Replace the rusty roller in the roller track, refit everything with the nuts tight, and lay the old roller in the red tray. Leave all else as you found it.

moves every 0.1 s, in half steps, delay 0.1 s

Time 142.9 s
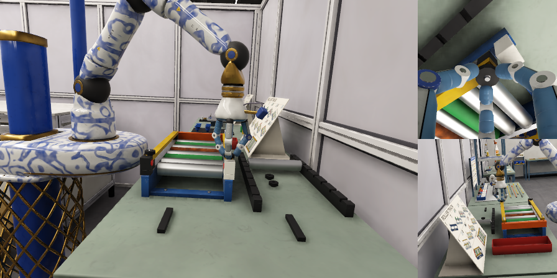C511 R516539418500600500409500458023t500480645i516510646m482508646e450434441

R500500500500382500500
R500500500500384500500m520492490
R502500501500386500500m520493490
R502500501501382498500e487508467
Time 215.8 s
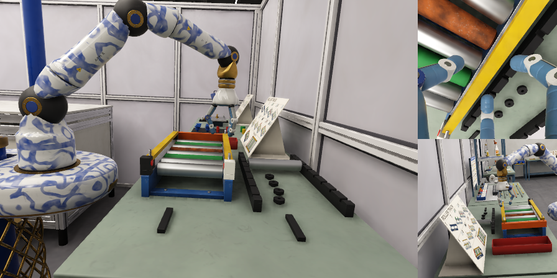C511 R516534471500600500600500495062t500461647i534519647m467519647e448453431

hold
hold
hold
hold
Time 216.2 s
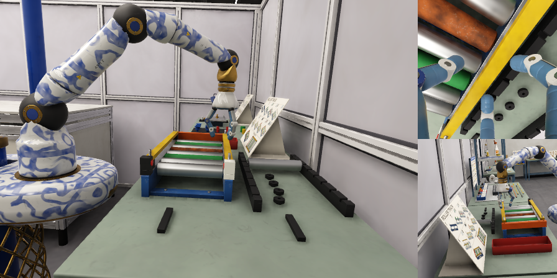C511 R516535471500600500600500495062t500461647i534519647m467519647e447456431

Rt500505500i505503500m494503500
Rt500504502i507504501m493504501
Rt500504502i507504501m493504501
Rt500505501i507504501m493504501
Rt500508499i507504500m493504500
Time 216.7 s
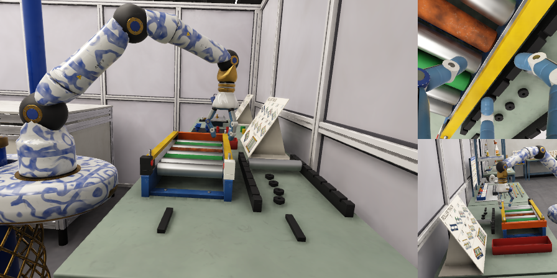C511 R516536471500600500600500495068t500465648i539523648m461522647e447456431

Rt500509499i507504500m493504500
Rt500508499i507504500m493504500
Rt500507499i506504499m493504499
Rt500505499i505503499m494504499
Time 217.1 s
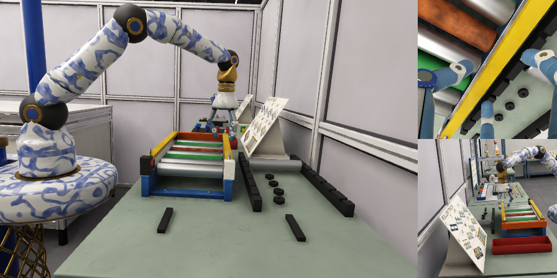C511 R516536471500600500600500495073t500474647i547527648m453527648e447456431

Ri505503499
hold
hold
R498520495
